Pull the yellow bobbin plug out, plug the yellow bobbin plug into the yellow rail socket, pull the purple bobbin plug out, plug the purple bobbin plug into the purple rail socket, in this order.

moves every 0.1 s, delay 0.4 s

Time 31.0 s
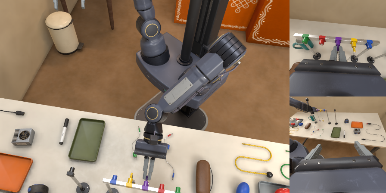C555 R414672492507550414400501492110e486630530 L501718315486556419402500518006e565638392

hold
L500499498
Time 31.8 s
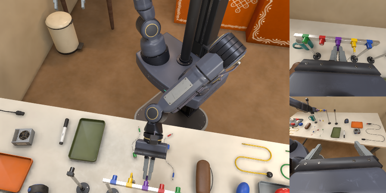C555 R414672491507550414400501492110e486630530 L501718315485556418402500518006e565638392

L500499500
hold
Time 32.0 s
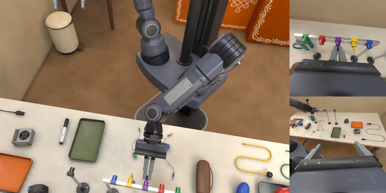C555 R414672491507550414400501492110e486630530 L501718315485556418402500518006e565638392

L501499500
hold
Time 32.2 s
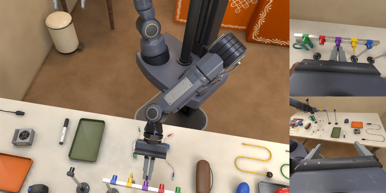C555 R414672491507550414400501492110e486630530 L501718315485556418402500518006e565638392

L502499501
L502498505
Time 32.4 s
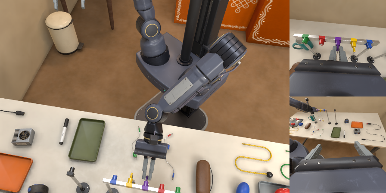C555 R414672492507550414400501492110e486630530 L501718314485556418402500518017e565638392

L503496510500500500516
L504493519
